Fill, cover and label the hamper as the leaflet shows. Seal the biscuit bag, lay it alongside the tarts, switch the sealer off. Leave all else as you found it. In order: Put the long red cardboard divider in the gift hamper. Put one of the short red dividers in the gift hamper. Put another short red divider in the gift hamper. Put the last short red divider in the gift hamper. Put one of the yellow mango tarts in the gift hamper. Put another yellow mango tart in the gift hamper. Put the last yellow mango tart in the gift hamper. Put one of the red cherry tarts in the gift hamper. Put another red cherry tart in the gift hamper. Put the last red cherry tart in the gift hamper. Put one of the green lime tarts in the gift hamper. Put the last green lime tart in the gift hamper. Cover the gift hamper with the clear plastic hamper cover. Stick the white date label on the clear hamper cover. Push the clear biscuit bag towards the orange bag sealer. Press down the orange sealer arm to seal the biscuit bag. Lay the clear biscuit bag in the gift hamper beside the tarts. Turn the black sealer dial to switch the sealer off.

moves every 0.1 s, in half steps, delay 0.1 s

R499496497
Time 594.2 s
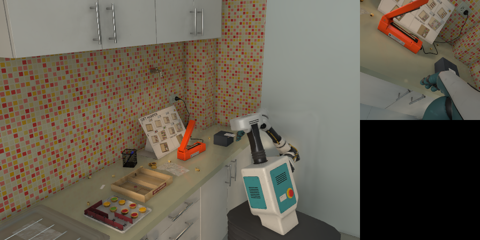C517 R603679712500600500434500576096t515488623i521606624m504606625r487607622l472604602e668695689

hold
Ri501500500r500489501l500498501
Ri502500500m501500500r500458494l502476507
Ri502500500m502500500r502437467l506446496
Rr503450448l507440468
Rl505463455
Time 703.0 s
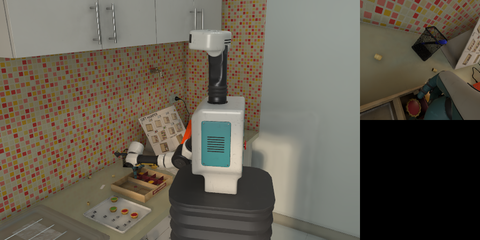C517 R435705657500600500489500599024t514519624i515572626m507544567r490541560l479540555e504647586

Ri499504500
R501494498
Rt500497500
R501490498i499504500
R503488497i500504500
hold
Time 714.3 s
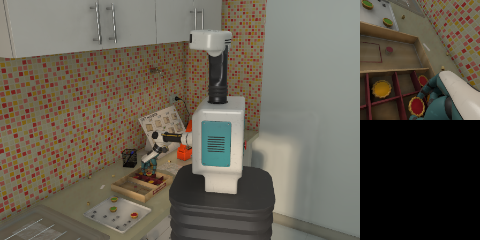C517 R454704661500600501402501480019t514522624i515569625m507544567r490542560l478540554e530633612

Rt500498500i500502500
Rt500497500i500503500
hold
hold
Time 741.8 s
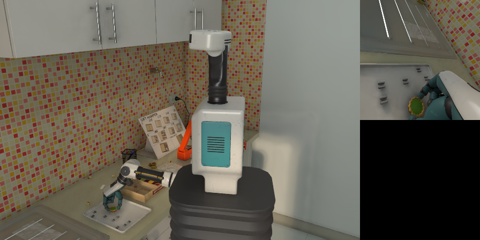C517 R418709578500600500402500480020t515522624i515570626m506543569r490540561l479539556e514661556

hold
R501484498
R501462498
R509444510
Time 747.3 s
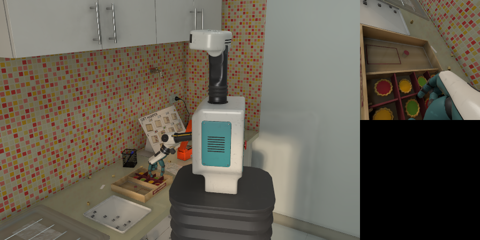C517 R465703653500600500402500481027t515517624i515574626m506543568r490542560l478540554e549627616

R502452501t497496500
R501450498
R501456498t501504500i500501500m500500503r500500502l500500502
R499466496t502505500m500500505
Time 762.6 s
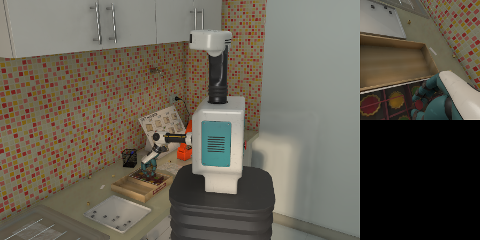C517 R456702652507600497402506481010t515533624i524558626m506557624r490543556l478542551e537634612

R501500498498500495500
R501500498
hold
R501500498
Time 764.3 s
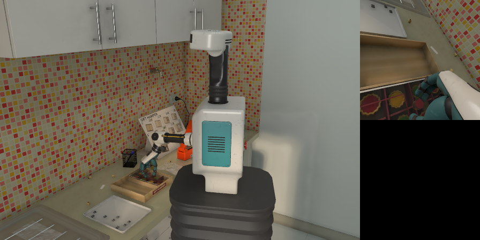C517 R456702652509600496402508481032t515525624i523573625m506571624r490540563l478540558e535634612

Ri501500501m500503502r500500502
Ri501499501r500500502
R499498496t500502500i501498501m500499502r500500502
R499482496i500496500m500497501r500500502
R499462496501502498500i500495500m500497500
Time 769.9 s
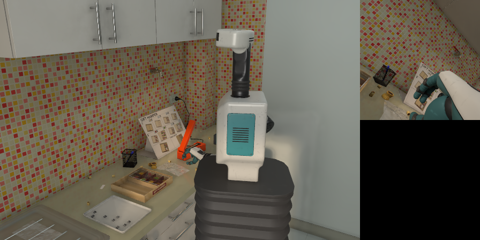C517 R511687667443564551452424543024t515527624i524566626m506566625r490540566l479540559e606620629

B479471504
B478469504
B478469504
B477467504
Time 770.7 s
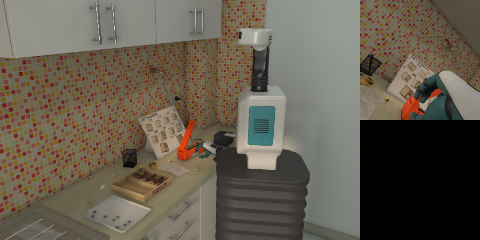C517 R531687689442564550451424542024t515527624i524566626m506566625r490540566l479540559e627620653

B474464504
B475464505
B474463505
B474463505
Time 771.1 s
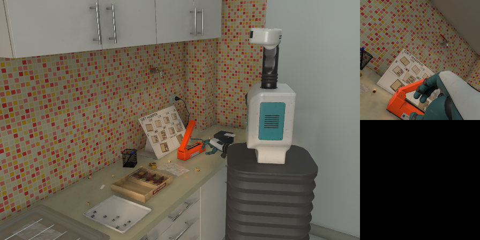C517 R542687701441564549450424541024t515527624i524566626m506566625r490540566l479540559e638620667

B473462505
B473463505
B473462505
B474463504
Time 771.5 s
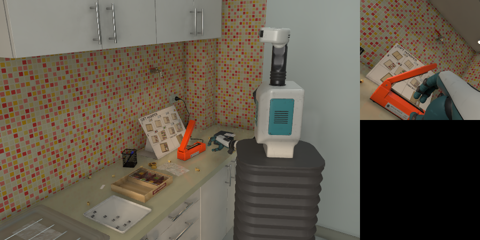C517 R553687715441564548450424540024t515527624i524566626m506566625r490540566l479540559e650620682

B474463504
B474464505
B474463505
B475464505
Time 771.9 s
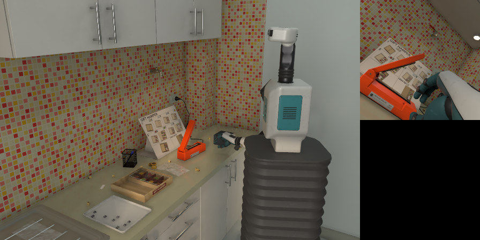C517 R564687728440564548449424540024t515527624i524566626m506566625r490540566l479540559e662620696

B475465504
B475465504
B476466504
B476466505
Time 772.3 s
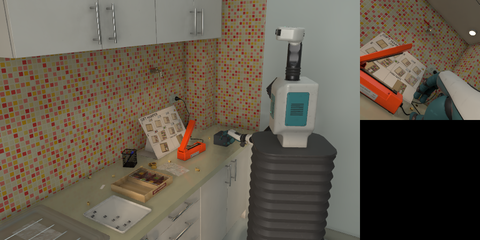C517 R575687740440564547449424539024t515527624i524566626m506566625r490540566l479540559e672620710

B477467505
B478469504
B478469504
B479471504
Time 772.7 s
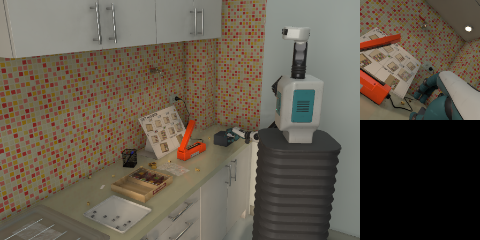C517 R584687752439565546448424538024t515527624i524566626m506566625r490540566l479540559e682620723

B480472503
B480472503
B482474503
B482475504
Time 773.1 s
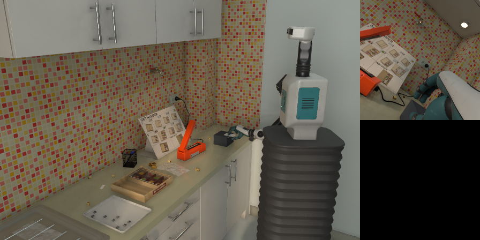C517 R592687762438564545448424538024t515527624i524566626m506566625r490540566l479540559e690620734

B483477503
B484478503
B486480502
B487481503
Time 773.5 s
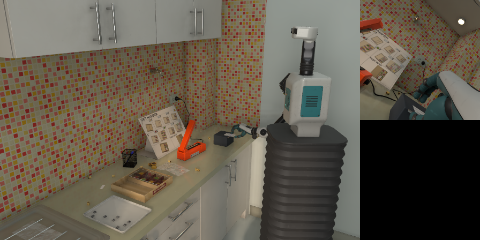C517 R598687771438564545448424537024t515527624i524566626m506566625r490540566l479540559e696620743

B488482502
B489484502
R499498497 B490486502
B491488502
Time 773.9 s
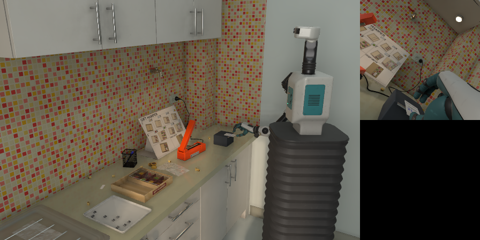C517 R602687777438564544447424537024t515527624i524566626m506566625r490540566l479540559e701620750

B492490501
B494491501
B495493501
B496495501
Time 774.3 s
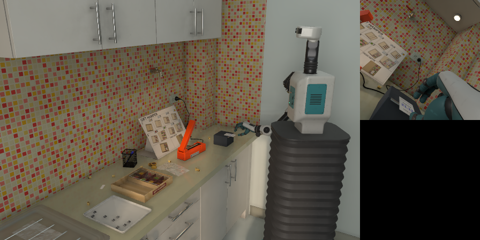C517 R605687780438564544447424537024t515527624i524566626m506566625r490540566l479540559e704620753

B497496500
hold
hold
hold
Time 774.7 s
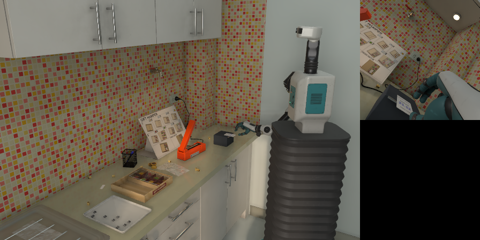C517 R606687781438564544447424537024t515527624i524566626m506566625r490540566l479540559e705620754

R492510493
R486526491500498500500
R490534492
R495530496
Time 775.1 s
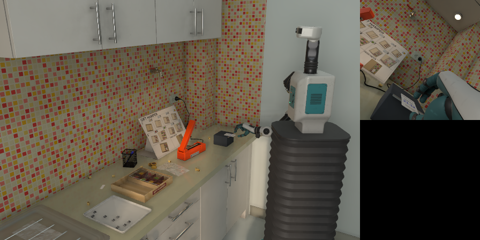C517 R604691780437564544447423536024t515527624i524566626m506566625r490540566l479540559e704626750

R499518497
hold
hold
hold
R490498509
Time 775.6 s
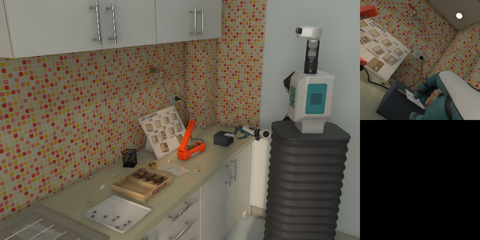C517 R604694780437564544447424537024t515527624i524566626m506566625r490540566l479540559e704628749

R485498518500498500500
R478496520
R478496516
R476496513
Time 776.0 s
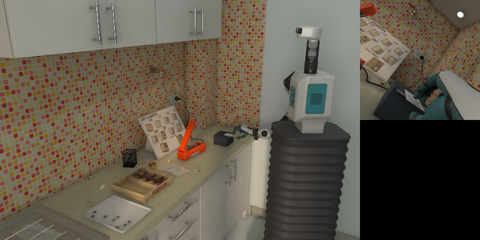C517 R601694784437564543447423536024t515527624i524566626m506566625r490540566l479540559e701629750

R480498510
R485498506
hold
R498496499
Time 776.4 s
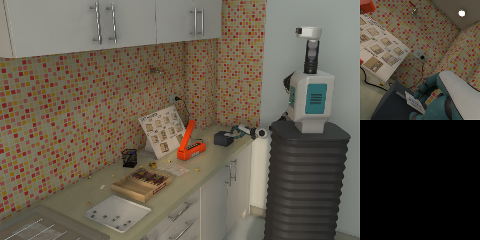C517 R598694785437564543447424536024t515527624i524566626m506566625r490540566l479540559e699630750

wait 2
Rt500506500i500494500m500495500
hold
Ri500493500m500495500
Rt500505500i500493500m500495500
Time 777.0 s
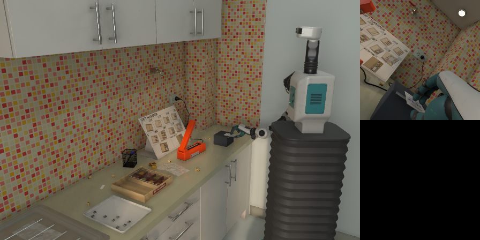C517 R598694785437564543447423536012t515533625i524559626m506561625r490540566l479540559e699630751

Rt500504500i500493500m500495500
Rt500505500i500493499m500495500
Rt500505500i500494499m500495500
Rt500503500i499498499m500495500
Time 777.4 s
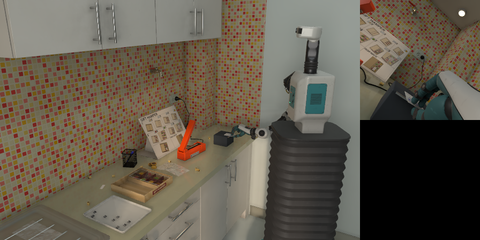C517 R598694785437564543447423536003t515537625i525554626m506555625r490540566l479540559e699630751

Rt500502499i499497499m500499499
Rt500506497i498495498m500498498r500500499
Rt500508497i499494498r500500497l500500497
Rm499497499
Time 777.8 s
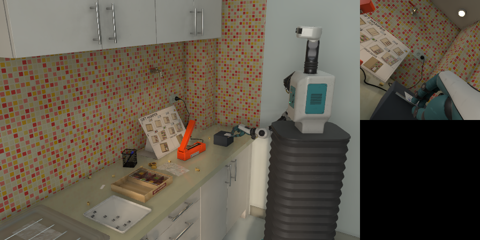C517 R598694785437564543447423536000t515540624i524554626m507555625r490540565l479540558e699630751

Rt501505499i498493498r500500497
Ri498494498r500500497l501501498
Rr500500497l501501498
R499498497r500500497l500501498
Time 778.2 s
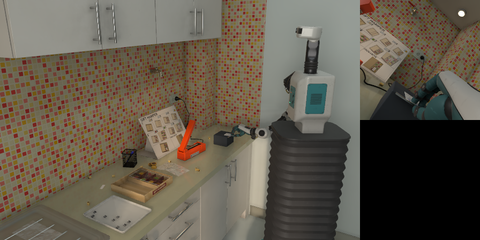C517 R598694785437564543447423536000t515540624i524554626m506554625r490540561l479540555e699630751

R496490501
R493480502i499493497r500501498l500500498
R490472503
R488468504
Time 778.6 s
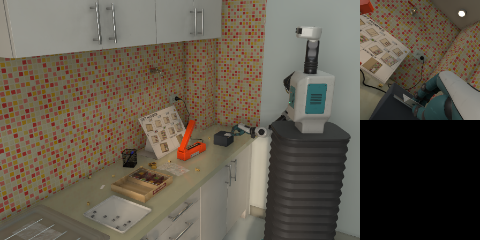C517 R597690786437565543447424536000t515541624i524552625m506553625r490541558l479541553e699627753

R485464506t500505499i499496499m500498499r499501499l500501499
R485462506
R487456506
R490452505
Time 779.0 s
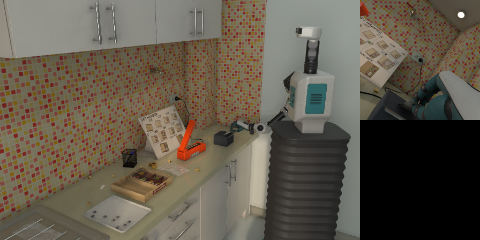C517 R595684788437565543447424536000t515541624i524551625m506554625r490542558l478542552e698621758

R490452503
R493458502
R494472500
hold
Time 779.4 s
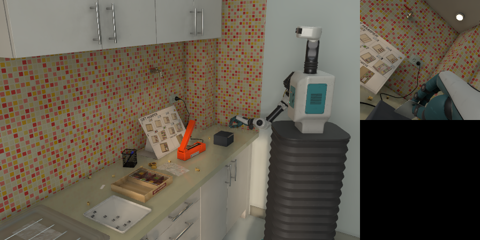C517 R594676788437565543446424536000t515540624i524551625m506554625r490542558l478542552e694611764

R499496497
hold
hold
hold
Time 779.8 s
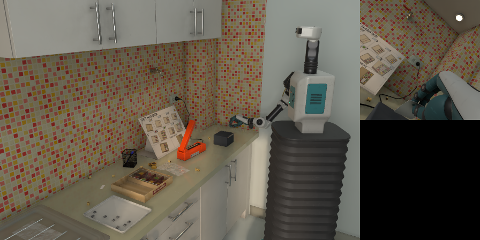C517 R594676788437564543447424536000t515540624i524551625m506554625r490542558l478542552e695611764

R483496481
R468494464499502497500
R452492443495504496500
R441490433496504494500
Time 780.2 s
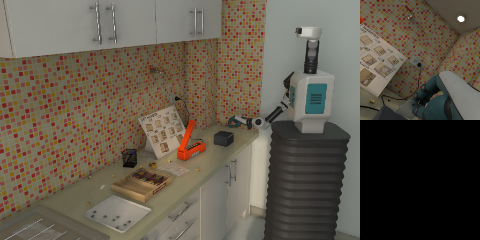C517 R589676783438566543446425538000t515540624i524551625m506554625r490542558l478542552e696618760

R432490421496504494500
R428492416496504494500
R428494416496504494500
R427496418496502494500
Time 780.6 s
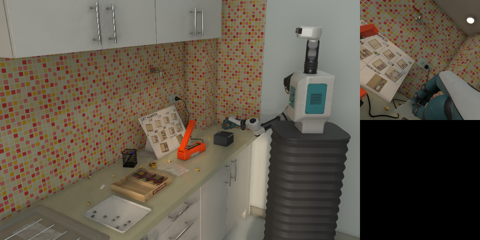C517 R575675767442570543445428542000t515540624i524551625m506554625r490542558l478542552e694642741

R431496423497502497500
R439498430497502497500
R453498446497502497500
R467498461
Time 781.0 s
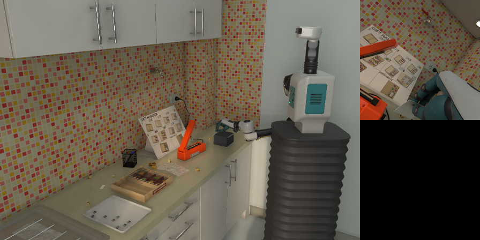C517 R563674753445572542444430545000t515540624i524551625m506554625r490542558l478542552e683658719

R482498479
hold
hold
Rt499505498r500501500
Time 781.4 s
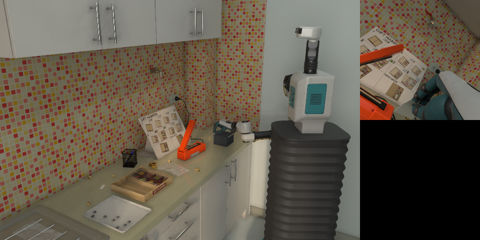C517 R561675751445572542444431545000t515540624i524551625m506554625r490542558l478542552e681660716

hold
hold
hold
R501498498
R503500499
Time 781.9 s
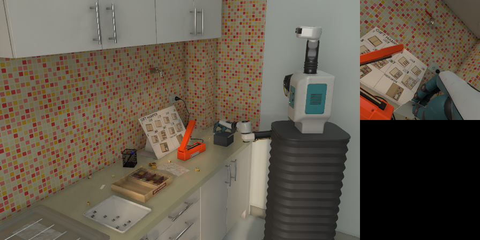C517 R561675751445572542444431545000t515540624i524551625m506554625r490542558l478542552e681659716

hold
hold
hold
B502502504
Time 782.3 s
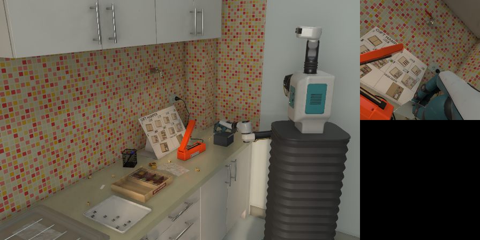C517 R562675751445572542444431545000t515540624i524551625m506554625r490542558l478542552e681659716

B508508515
B516518531
B524527547
B531535559
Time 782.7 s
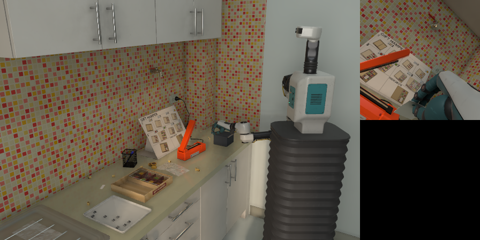C517 R552675741442572538441431542000t515540624i524551625m506554625r490542558l478542552e669660710

B535540568
B537543573
B536542573
B533539567
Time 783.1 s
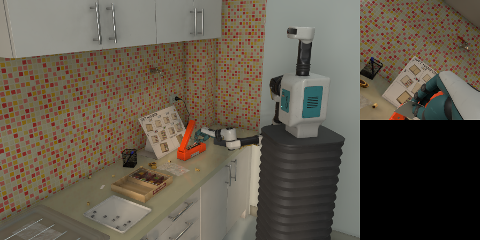C517 R519675699436572527434431529000t515540624i524551625m506554625r490542558l478542552e641659693

B530534558
B523526544
B515517529
B507507514
